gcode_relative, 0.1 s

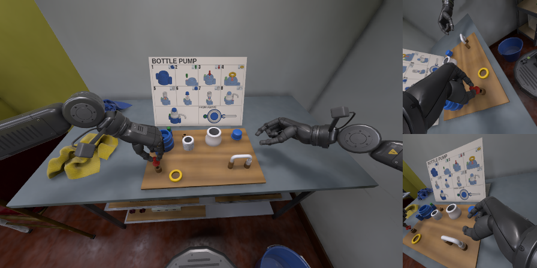R 467 -226 115, 0 82 -57, 100 1 0, 13, tips 15 27 124, 15 67 126, 7 44 74, -10 40 66, -21 39 60. L 419 131 83, 0 0 -100, -14 99 0, 0, tips 15 -35 124, 16 -56 125, 6 -44 69, -10 -40 61, -21 -39 55. Base. Head -3 37. Camera 150 -5 463, 70 -4 -71, -5 -100 1

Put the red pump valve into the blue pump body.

T1 G91 G1 X0.0 Y0.0 Z0.0 A0.0 B0.0 C0.0 S12.4
T2 G91 G1 X16.2 Y-0.6 Z11.7 A0.0 B0.0 C1.0 S0.0
T2 M100 (little) -0.3 -0.1 -1.2
